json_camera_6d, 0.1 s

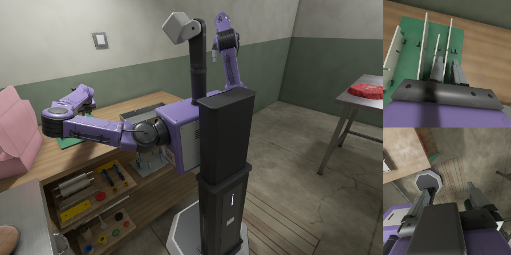R 188 -439 1175, 4 86 50, 82 -31 48, 94. L -627 -86 1089, -43 41 81, 74 -36 57, 22. Base. Camera 537, -4 -86 -50
{"right": {"position": [0.188, -0.439, 1.175], "rotation": [-0.567, -0.396, 0.722, 0.823, -0.312, 0.475], "gripper": 0.094}, "left": {"position": [-0.627, -0.086, 1.089], "rotation": [-0.519, -0.842, 0.148, 0.741, -0.357, 0.569], "gripper": 0.022}, "base": [0.000, 0.000, 0.000]}

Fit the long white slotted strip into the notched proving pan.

{"right": {"position": [0.188, -0.439, 1.175], "rotation": [-0.567, -0.396, 0.722, 0.823, -0.312, 0.475], "gripper": 0.094}, "left": {"position": [-0.630, -0.073, 1.099], "rotation": [-0.519, -0.842, 0.147, 0.741, -0.358, 0.568], "gripper": 0.022}, "base": [0.000, 0.000, 0.000]}
